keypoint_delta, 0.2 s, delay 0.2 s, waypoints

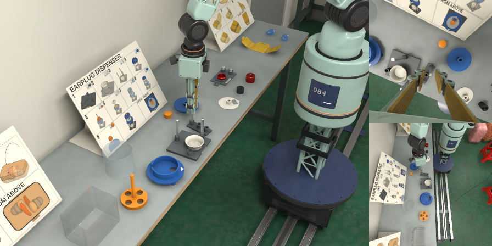R 35 1038 1422, 0 100 0, 23 0 97, 34. Base. Camera 1141, 0 62 78, 100 0 0

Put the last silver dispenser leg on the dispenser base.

R501505500499500501499500501 B500500500
